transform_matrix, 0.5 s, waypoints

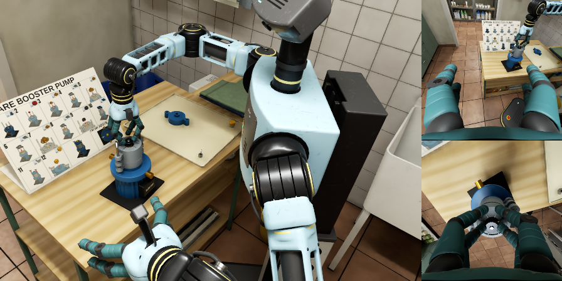R 469 -147 999, 1 0 -100, -81 -58 0, 9, tips 19 -13 131, 19 13 131, -19 17 132, -19 -17 132. L 339 335 1182, 59 -68 -43, -73 -68 8, 112, tips 19 66 131, 19 -66 131, -19 -66 131, -19 66 131. Base. Camera 220 686 1670, -1 -78 -62, -100 -4 8
right matrix: 0.582 -0.813 0.005 0.469 -0.813 -0.582 -0.001 -0.147 0.003 -0.004 -1.000 0.999; gripper: 0.009; thumb: 0.019 -0.013 0.131; index: 0.019 0.013 0.131; middle: -0.019 0.017 0.132; ring: -0.019 -0.017 0.132
left matrix: 0.347 -0.727 0.593 0.339 -0.263 -0.682 -0.682 0.335 0.900 0.081 -0.428 1.182; gripper: 0.112; thumb: 0.019 0.066 0.131; index: 0.019 -0.066 0.131; middle: -0.019 -0.066 0.131; ring: -0.019 0.066 0.131
base: 0.000 0.000 0.000

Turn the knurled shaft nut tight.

right matrix: 0.580 -0.814 0.004 0.469 -0.814 -0.580 -0.001 -0.149 0.004 -0.003 -1.000 0.999; gripper: 0.000; thumb: 0.019 -0.008 0.131; index: 0.019 0.008 0.131; middle: -0.019 0.024 0.132; ring: -0.019 -0.025 0.131
left matrix: 0.346 -0.727 0.594 0.339 -0.264 -0.682 -0.681 0.335 0.900 0.079 -0.428 1.182
